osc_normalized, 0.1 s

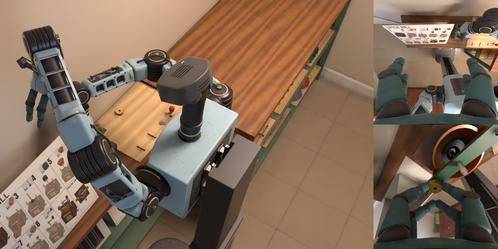R 436 46 172, -22 22 -95, -72 -70 0, 18, tips 19 -18 130, 19 16 131, -19 5 126, -19 -5 126. L 376 213 583, 0 0 -100, 0 -100 0, 112, tips 19 66 131, 19 -66 131, -19 -66 131, -19 66 131. Base. Camera -318 835 1572, 27 -59 -76, -85 -51 9

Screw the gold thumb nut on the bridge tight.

[0.015, 0.000, 0.000, -0.001, 0.003, -0.295, 0.95, 0.000, 0.000, 0.000, 0.000, 0.000, 0.000, 0.000, 0.000, 0.000, 0.000, 0.000, 0.000, 0.000, 0.000, 0.000, 0.000, 0.000, 0.000, -1.00, 0.000, 0.000, 0.000, 0.000, 0.000, 0.000, 0.000, 0.000, 0.000, 0.000, 0.000, 0.000, 0.000, 0.000, 0.000]
